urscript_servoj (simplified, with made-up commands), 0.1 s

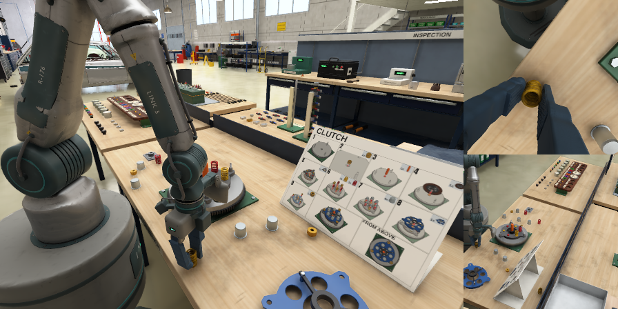R joints 27 20 144 1 16 21, 316 -144 24, 0 0 -100, 75 66 0, 25. Torso joints 130. Base. Camera 273 -587 494, 28 86 -42, 95 -31 -1
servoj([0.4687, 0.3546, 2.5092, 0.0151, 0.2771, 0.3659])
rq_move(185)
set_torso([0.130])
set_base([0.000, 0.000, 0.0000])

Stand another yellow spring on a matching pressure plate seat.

servoj([0.4583, 0.3198, 2.5099, 0.0135, 0.3110, 0.3780])
rq_move(255)
